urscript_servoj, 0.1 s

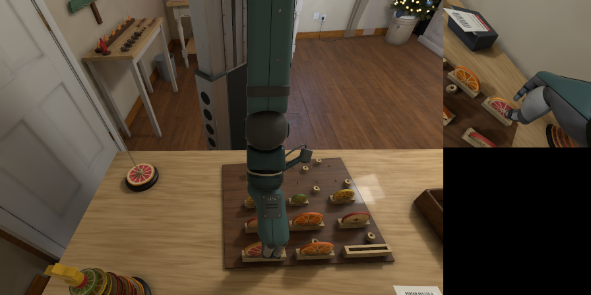R joints 47 96 57 -10 -6, 506 -455 100, -5 -5 -100, 75 -67 0, 13, tips 15 27 125, 15 66 125, 6 44 74. Torso joints 981. Base. Camera 597 -621 564, -55 43 -71, 67 74 -7
servoj([0.8133, 1.6791, 0.9996, -0.1826, -0.1072])
rq_move(221)
set_thumb([0.015, 0.027, 0.125])
set_index([0.015, 0.066, 0.125])
set_middle([0.006, 0.044, 0.074])
set_torso([0.981])
set_base([0.000, 0.000, 0.0000])

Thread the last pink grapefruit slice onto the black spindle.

servoj([0.8149, 1.7211, 0.9458, -0.1739, -0.1082])
rq_move(242)
set_thumb([0.015, 0.033, 0.125])
set_index([0.015, 0.062, 0.126])
set_middle([0.006, 0.044, 0.075])
set_base([0.000, 0.000, -0.0002])
